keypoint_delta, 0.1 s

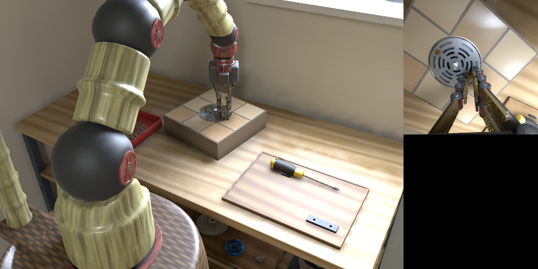R 48 760 1207, 0 100 0, 100 0 -7, 8. Base. Camera 849, -2 57 82, 100 3 0

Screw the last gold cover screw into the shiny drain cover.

R499496500492500492509500508 B500500500
